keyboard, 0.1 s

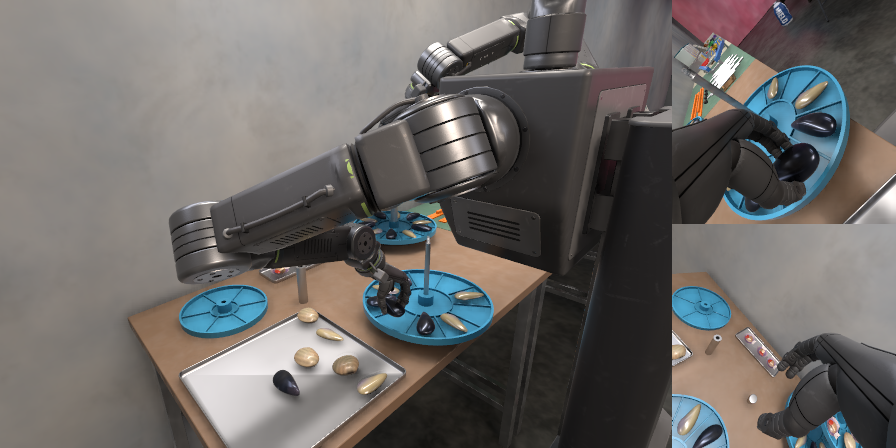R 129 153 876, 0 100 0, -78 0 62, 49, tips 13 9 104, 20 70 105, 5 70 105, -8 34 55, -18 33 50. L 102 459 694, -2 100 -1, -83 -2 -56, 30, tips 12 -17 104, 20 -60 105, 5 -59 105, -8 -35 48, -18 -35 43. Base. Camera 566, -2 35 94, 100 5 0

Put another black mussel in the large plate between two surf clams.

L> d24 r1 w3 q3 x15
